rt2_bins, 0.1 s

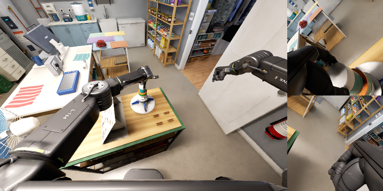R 574 -421 389, 0 0 -100, 100 0 0, 0, tips 18 37 67, 14 40 105, 5 37 62, -9 34 56, -19 32 50. L 686 3 248, -2 2 -100, -96 -29 1, 47, tips 13 -10 105, 20 -69 105, 5 -70 105, -8 -36 47, -18 -35 43. Base. Head 0 49. Camera 133 -3 758, 66 0 -75, 0 -100 0

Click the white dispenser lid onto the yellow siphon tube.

0 128 128 128 128 128 128 255 128 128 128 128 128 128 128 128 128 128 128 128 128 128 128 128 128 128 128 128 128 144 128 136 129 128 124 128 128 124 129 128 128 128 128 128 128 128 128 128 128 128
